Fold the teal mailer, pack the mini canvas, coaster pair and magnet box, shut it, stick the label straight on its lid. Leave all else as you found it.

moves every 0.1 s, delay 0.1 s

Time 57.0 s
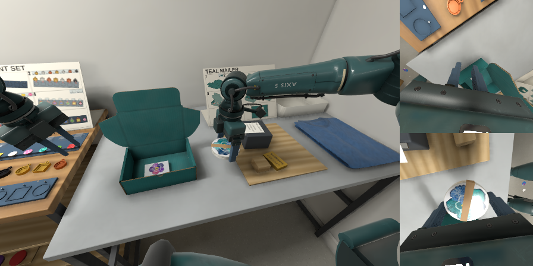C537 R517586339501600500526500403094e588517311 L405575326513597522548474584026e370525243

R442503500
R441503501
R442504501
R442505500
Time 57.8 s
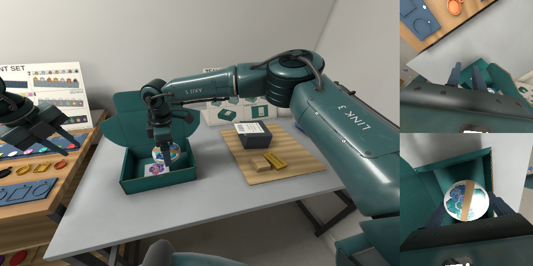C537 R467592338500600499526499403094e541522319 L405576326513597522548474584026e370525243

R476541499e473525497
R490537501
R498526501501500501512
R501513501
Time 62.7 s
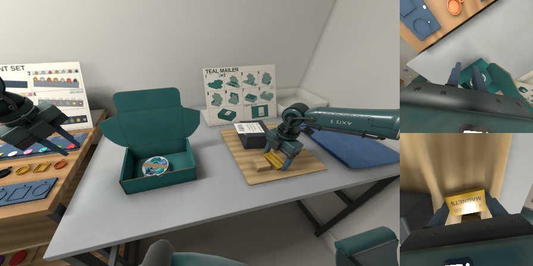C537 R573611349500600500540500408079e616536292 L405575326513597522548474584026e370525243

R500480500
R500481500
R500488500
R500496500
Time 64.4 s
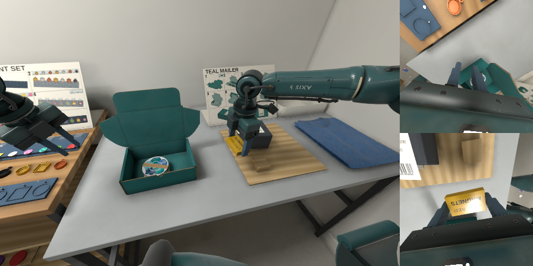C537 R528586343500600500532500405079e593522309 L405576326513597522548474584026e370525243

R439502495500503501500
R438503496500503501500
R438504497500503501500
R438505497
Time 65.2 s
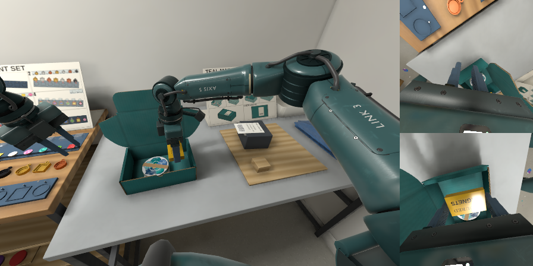C537 R475590339500600499526499403079e546523320 L405576326513597522548474584026e370525243

R464534498
R480533499
R494524501501499501513
R501513502
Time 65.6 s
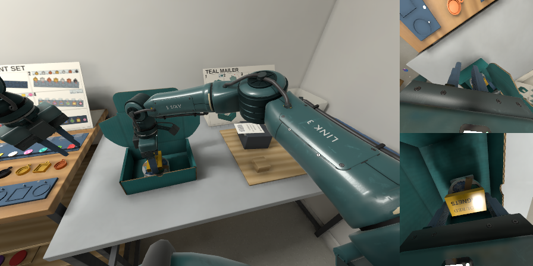C537 R458601337500600500526500403079e529531318 L405576326513597522548474584026e371525243

R502504501500500500500
hold
R501496501
R504477502
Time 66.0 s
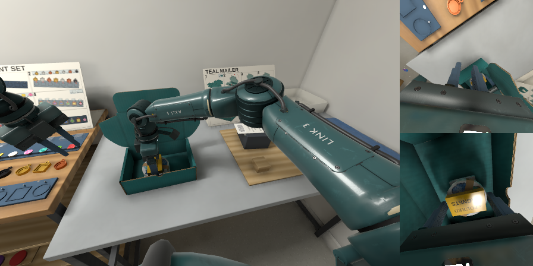C537 R458605338500600500526500403092e528533318 L405576326513597522548474584026e370525243

R510458503500500500492
R525459506500500501500
R540472509500502503482
R546483511502508510500
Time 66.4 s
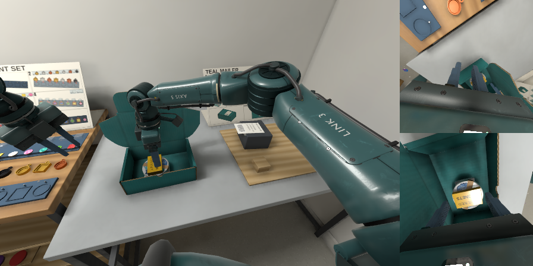C537 R464591339499600500526501404084e535525319 L405576326513597522548474584026e371525243

R545488511503515519479 L501499502499499499500
R544491509504518523500e585498492 L500495508497494494500
R544491510504518524479 L500492515494489488500
R542490512504517524500 L499490518492486486500
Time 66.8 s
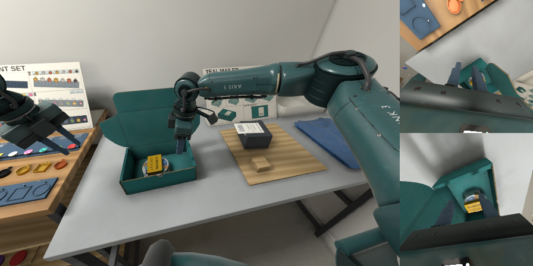C537 R483585344476597507507509401054e567522319 L405575327516596521544474586026e371525245

R541489516504517524480 L501490519492485485500
R539488520504518524500 L504491518492486485500
R535487525504518524489 L505491518492486485500
R530487530504517524500 L508492517493485485500e509498517
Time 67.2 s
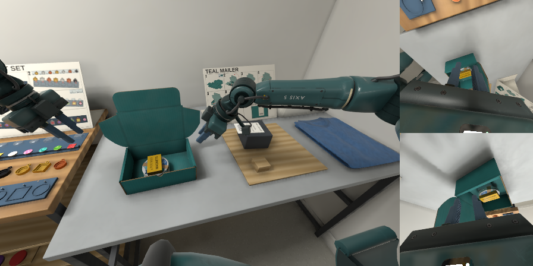C537 R500580350447581523476512404026e598529308 L405571335533593515519478596026e374525253

R524487534504517523500 L511494516493485486500e508499513
R512489539504517522500 L513494515493485486500
R496491541503514519500e496505505 L515495514492486485503
R479494542502508512500e478501521 L515496514492486485500
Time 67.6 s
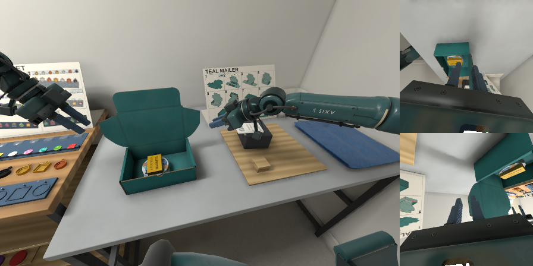C537 R510575365431558543450504414020e609536300 L410567342549586514493488599026e378525260

R470496539501503504500e466497529 L514496513493486486500
R477498524e475498520 L509498508496491491500
hold
hold
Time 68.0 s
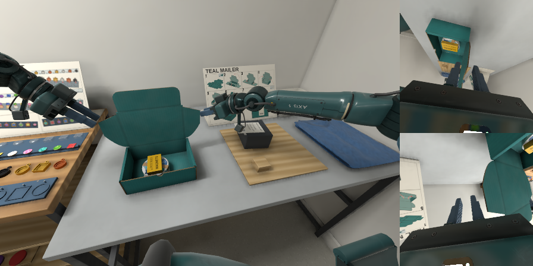C537 R500572380428550549443500418020e599535308 L416566347562577516474500597029e380528263

hold
R496500496 L506509501500500500495
R494500491500500500503 L513517502500500500491
R493500489 L517520503
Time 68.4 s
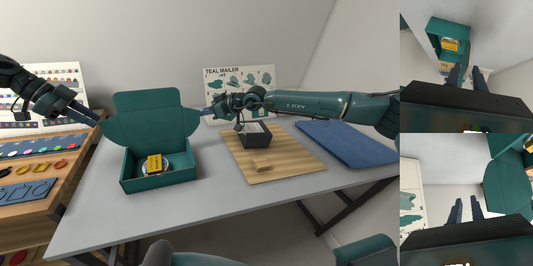C537 R500572380429550549443500418020e599535308 L417567347562577517474500597027e380528263

R494500489 L516519503500500500481
R496500493 L509512501
L503504500
hold
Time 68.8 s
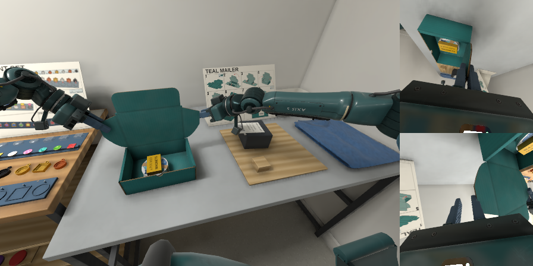C537 R498572376429550550443500418023e599535308 L422574348562577517474500597003e380531264

R499500499500500500508 L501500499500498500500
R501501494 L502500496500486500500
R503501487500500500514 L504501492500473500500
R503501484 L506501489500466500500
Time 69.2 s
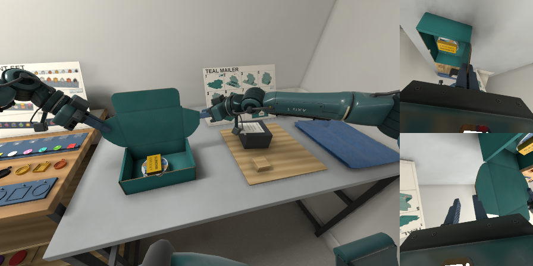C537 R498572375429550550443500418030e600535307 L423574348560577522466500594002e378530261

R502500484500500500510 L507501490499466500500e490480473
R503500486 L508501492498467500500
R501500486499499501511 L509501493498470500500
R499500487 L509501494498471500500
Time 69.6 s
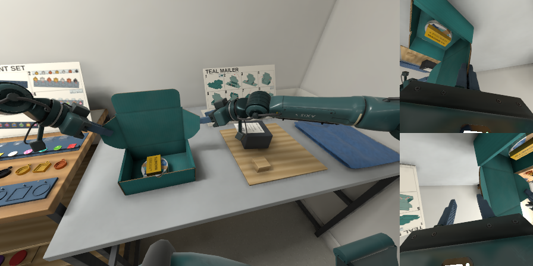C537 R500573369429550550442501418048e604536305 L425575344542576549425499566002e373524248

R497500487 L510501495498472500500
R495500488501499500503 L510501495498474500500e509486509
R492499492502493500500 L508501497499478500500
R488498497503486501500 L506502498500483500500
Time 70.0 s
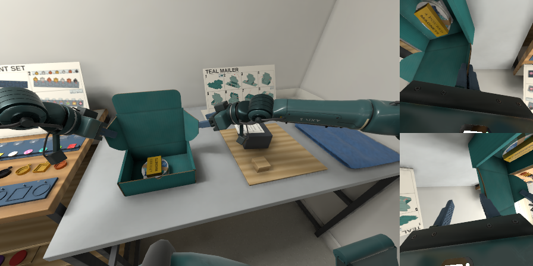C537 R499573363429550549443501418060e605537303 L429575342519576562404500530002e376515248

R486497500504483501500 L506502498499486500500
R485497500505483500500 L507502498499486499500
R483497498504483500500 L507503498499485499500
R480497497503480500500 L508503498499483500500
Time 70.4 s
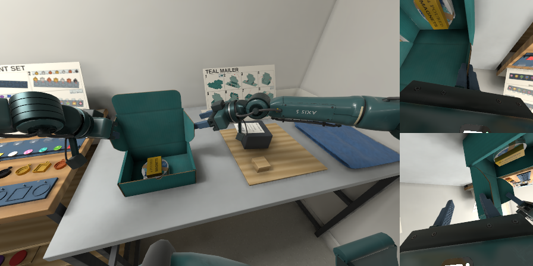C537 R494572362419548535463505407060e603536305 L431575341503575566400500505002e379512253

R477496495503478499500 L509504498499482500500e520490522
R475495494503476499500 L509504499499480499500
R475495494502476499494 L509505499498480499500
R474497495501477499500 L509505500498480499500
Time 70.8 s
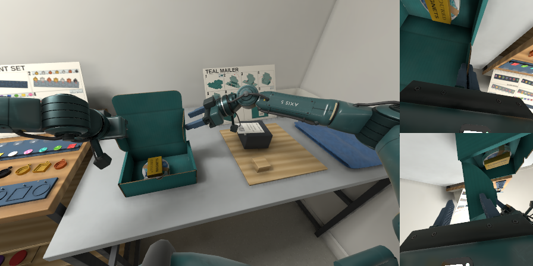C537 R486570360413548509495510401061e595545311 L434574340485574566403500477002e386509261

R474498495500479499471 L509505499498481499500
R481499495500485499500 L507505499498487499500
R491500496500494500472 L504505499498495499500
R496499499
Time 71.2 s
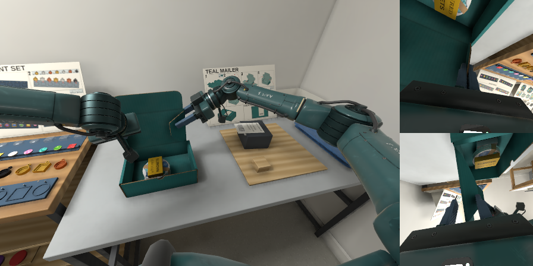C537 R476569357415550484525510404037e580548318 L437575340468573560412501452002e395507270

R498499504500500500480
R498499507
R498500507500500500495 L501505500497500499510
R499500507501501501495 L501505500497500499508
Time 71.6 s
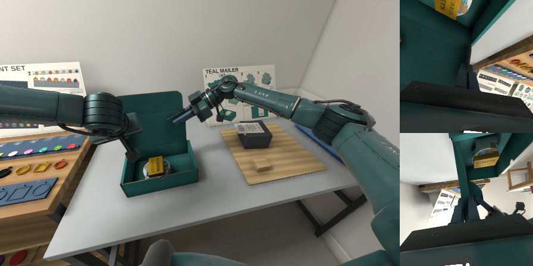C537 R475569358415550482527510404010e578548319 L437575340468573560413501451002e395507270

R499499505
hold
hold
R500501497505502502500 L501502496501500500500
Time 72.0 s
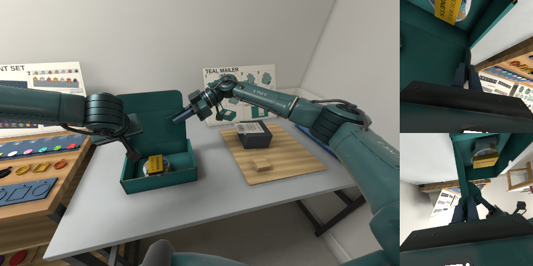C537 R475569359415550481527510404008e577548319 L437576340468575558413501451011e395507270

R502502491512501503500 L503505491503500501500e501498500
R504503486516501504500 L503508488504501501500e501499500
R504504485516500505500 L503509488504501501500
R503506485516499505500 L502510489504501501500
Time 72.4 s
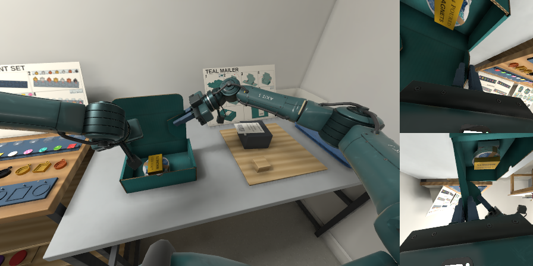C537 R476570356413549490525525406008e584549317 L438578337468573561412502452010e395507270

R503506485516499504500 L502510489504502502500
R504507485516500504500 L502511490504503502500
R503508485516499505500 L502511490504503501500
R502507489511499503500 L501508493
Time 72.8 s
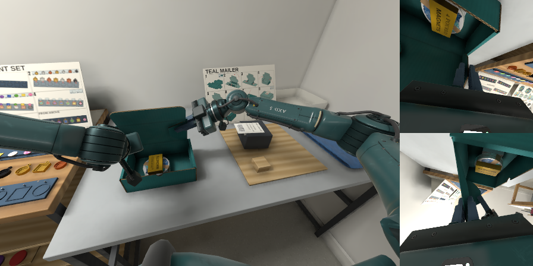C537 R478572350410544502522549415008e592551312 L439583332469568566411503455010e395509271

R501503495
R500501499501499500500 L500501500500500501500
hold
hold
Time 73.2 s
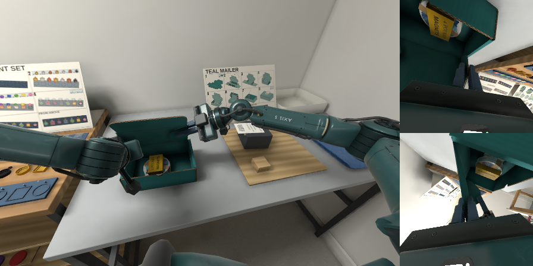C537 R478574347409541505521557421008e595553310 L439585330469566568410503456011e395510272

L503487487
L502475475499501500500e494482483
L489474476496503499500e480483467
R500501499501500501500 L474478483492505498503e467492453
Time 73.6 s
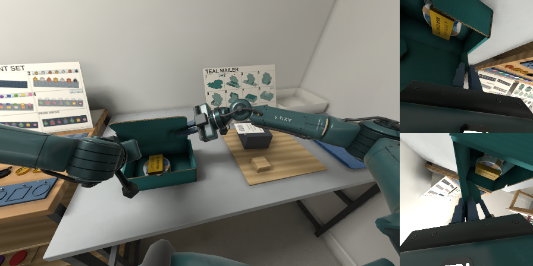C537 R478574347409541505522557421008e595553310 L440580325469567568410503457010e393507268

R500502497504500501500 L469478489488506497500
R501504495507500502500 L472474493486508496496
R501505493509500502500 L485467497485509496500
R502506493509500502500 L499464500485509496490
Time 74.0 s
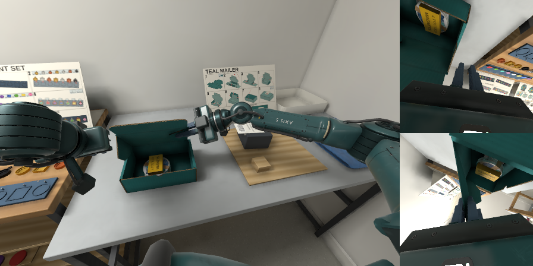C537 R478575346408539507520562424008e596554309 L429569320478578559406500465010e380505248

R502506493509500502500 L515467503485509497500
R502505494508500501500 L527475504486508497500e519481515
R501503496505500501500 L537485506491505498500e525480523
L543493508496503499500e529483527
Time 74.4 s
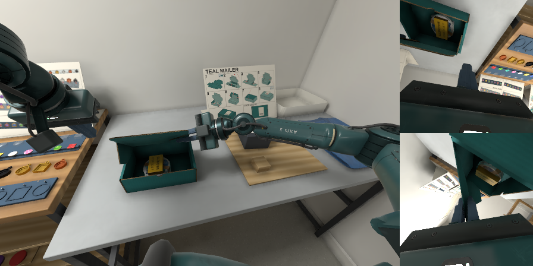C537 R479577343407535513518572433008e599554307 L433556320490590543403500477000e383500247

R500500499 L544499508e530486527
L545501508e532488526
L544504509e533490526
L543507509500500499500e534493526
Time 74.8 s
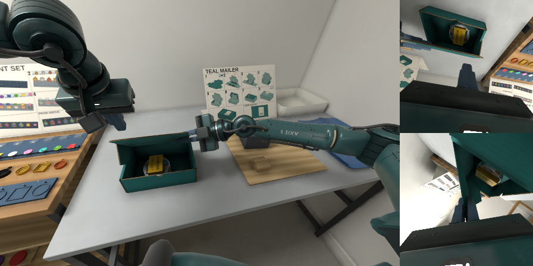C537 R479577343407535514518573434008e599554307 L452554324491591540402499480000e396493259

L543511510e535496525
L540514508
L529515500502500500500
L517516492503500500500
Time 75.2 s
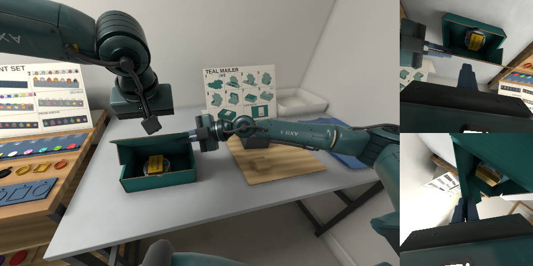C537 R479577343407535514518573434008e599554307 L470558328492592539402500480000e411492270

L507518489506500501500
L504521490508500502500
L501524493509500502500
R499497502500500501500 L499527497509500502500
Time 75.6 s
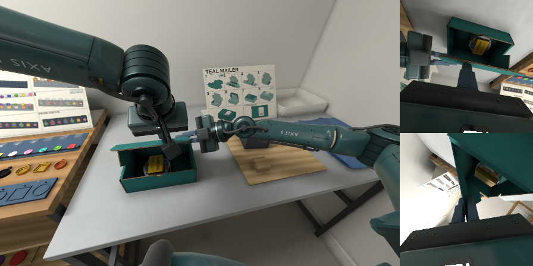C537 R479578342407536513519573434008e599555307 L475565325490588547402500479000e416490271

L498528502506500501500
L497526507503500501500
L496523513
L495519516e503510510
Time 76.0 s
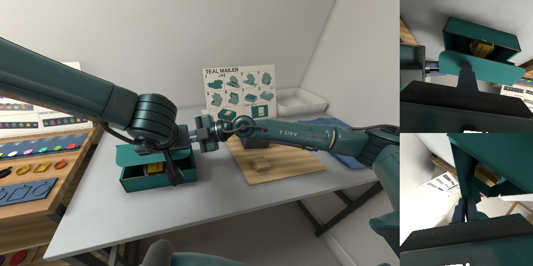C537 R479578343407536512519573435008e599555307 L475576326489582556402500479000e420492275

L496512512
R500497499 L497507505
hold
hold
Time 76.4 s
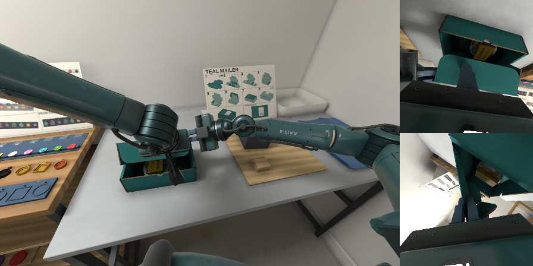C537 R479578343407535513518573434008e599555307 L474581329488582556402500480000e421495277

R501506493508499502500 L499507497
R502511488515499503500 L499514492500501500500
R502515486518499503500 L500518490
R502516486518499503500 L500519492
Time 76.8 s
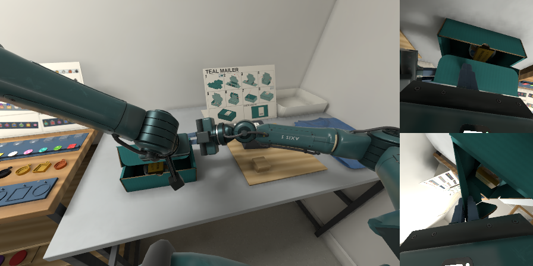C537 R479579342407531518516580443008e601556306 L475584327489582556402500480000e421496278

R501517486518499503500 L500519493
R501516486516498503500e504531486 L500518494
R500512489510499502500e502521490 L499511497
Re501506497
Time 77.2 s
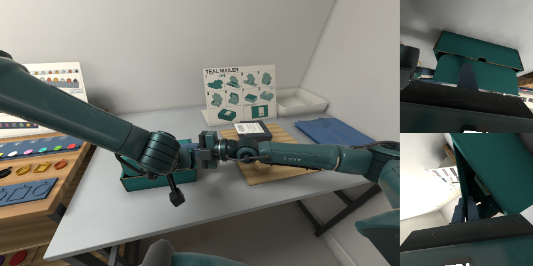C537 R480585338405521524511593465008e603564301 L475592323489582556402500481000e423500281

hold
L499500502
L499498501
R499503495501498500500 L497490493500500500500e497490493
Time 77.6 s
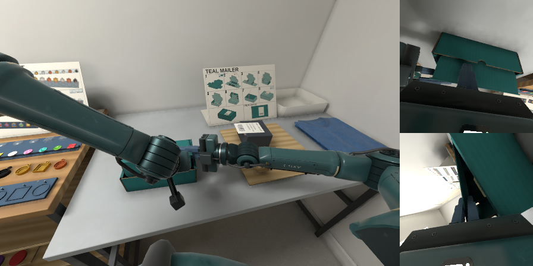C537 R481586338405519526511594468008e603566300 L475592323489582555402500481000e423500282

R499504494503498500500 L494481486499500500500
R500505495504499500500 L490475491498500500500
R500506497504500500500 L487475504497500500500
R499505498503500500500 L486485518497500499500
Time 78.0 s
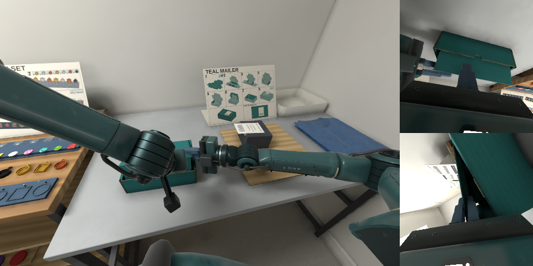C537 R480587337405518525510595471008e603567300 L473586319489583554402500481000e420495277

R500505498503500500500 L486497525497500499500
R500505498503499500500 L488512525497500500500e495511506
R500505498503499500510 L491519522497499500500
R500502499502500500504 L496515513
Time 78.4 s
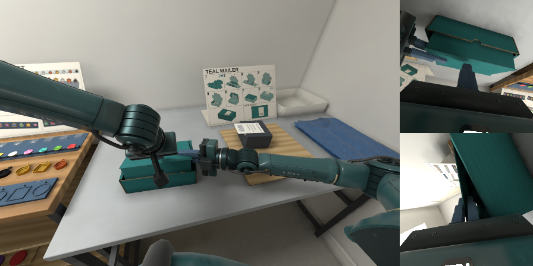C537 R481589336405516526509597476008e603570298 L467584328490586550402500481000e414497276

R499499500501500500515
R499496500 L500501500
R502495500
R513495497
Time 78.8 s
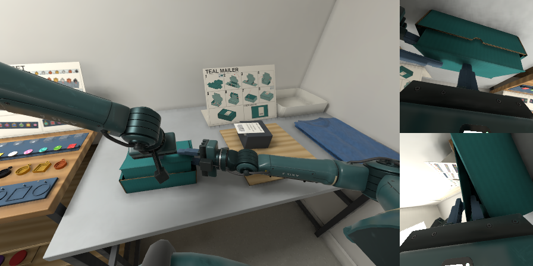C537 R480589336405515526509597478024e603571298 L466588331490587549402500480000e414500278

R524495494
R530494492
R529493492497500500500 L500502499
R526489498485505498500 L500506498
